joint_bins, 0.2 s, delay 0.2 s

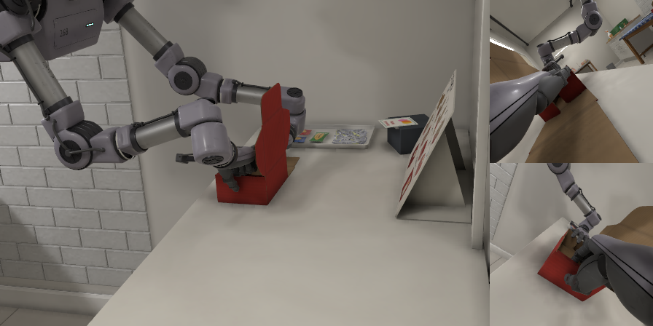R joints 19 0 89 55 -98 -74, 493 -98 47, 2 31 -95, 4 95 31, 0, tips 15 40 122, 21 55 124, 5 45 64, -12 43 56, -28 40 51. L joints 33 6 46 76 -98 -106, 502 104 -8, -5 -59 -81, 15 80 -59, 29, tips 52 -105 74, 31 -145 95, 5 -153 102, -20 -144 97, -45 -126 81. Torso joints 477. Base. Camera 932 -1390 588, -29 90 -34, 96 28 -8

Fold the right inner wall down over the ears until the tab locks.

126 128 128 128 129 126 0 128 127 129 128 129 128 128 128 128 128 128 128 128 128 128 127 128 129 128 128 129 34 128 128 128 128 128 128 128 128 128 128 128 128 128 129 129 128 128 128 128
